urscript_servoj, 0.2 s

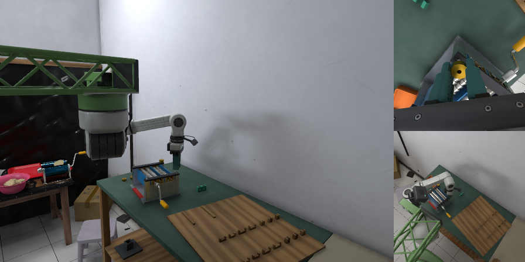R joints -69 81 81 107 -84 -101 -163, 737 115 155, -1 0 -100, -81 -59 0, 23. Torso joints 354. Base. Camera -2 -701 569, 72 67 -21, 69 -73 4
servoj([-1.2085, 1.4130, 1.4222, 1.8706, -1.4637, -1.7636, -2.8417])
rq_move(192)
set_torso([0.354])
set_base([0.000, 0.000, 0.0000])

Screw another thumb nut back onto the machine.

servoj([-1.2100, 1.4132, 1.4238, 1.8747, -1.4605, -1.7600, -2.8551])
rq_move(255)
set_base([0.000, 0.000, 0.0001])
